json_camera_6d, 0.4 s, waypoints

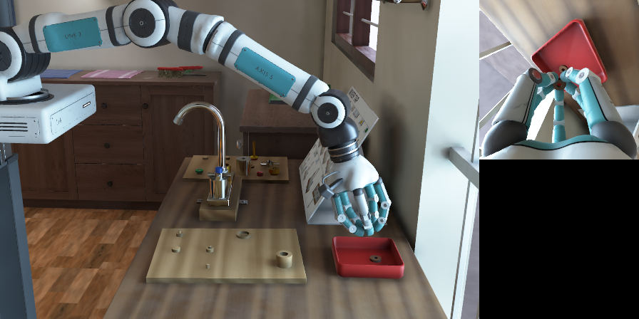R 259 135 1137, 32 93 18, 8 -22 97, 18, tips 0 -16 146, 17 -5 147, 10 14 147, -10 14 147, -16 -5 146. Base. Camera 1352, 0 -95 -30
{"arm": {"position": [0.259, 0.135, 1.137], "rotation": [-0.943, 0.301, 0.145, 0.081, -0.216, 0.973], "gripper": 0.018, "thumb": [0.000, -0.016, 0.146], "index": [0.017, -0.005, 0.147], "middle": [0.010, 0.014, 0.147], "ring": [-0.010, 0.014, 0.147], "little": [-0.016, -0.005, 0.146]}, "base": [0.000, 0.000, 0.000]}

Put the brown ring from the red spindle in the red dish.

{"arm": {"position": [0.259, 0.146, 1.137], "rotation": [-0.943, 0.300, 0.144, 0.080, -0.216, 0.973], "gripper": 0.003, "thumb": [0.000, -0.010, 0.144], "index": [0.008, -0.003, 0.142], "middle": [0.004, 0.006, 0.142], "ring": [-0.003, 0.007, 0.142], "little": [-0.007, -0.004, 0.142]}, "base": [0.000, 0.000, 0.000]}
